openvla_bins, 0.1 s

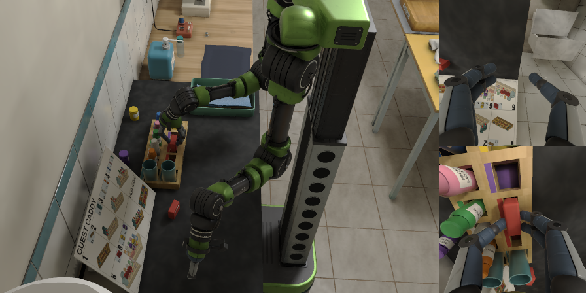R -191 -25 1824, 1 68 73, 100 5 -6, 20, tips 0 -18 145, 12 18 147, -12 19 146. L -84 351 1337, -20 64 74, -6 74 -67, 55, tips 0 37 145, 12 -35 147, -12 -35 147. Base. Camera 1416, 2 -67 -74

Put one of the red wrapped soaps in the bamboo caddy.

128 129 129 128 128 128 10 128 128 128 128 128 128 128 128 128 128 128 128 128 128 128 112 128 128 128 128 128 128 128 128 128 128 128 128
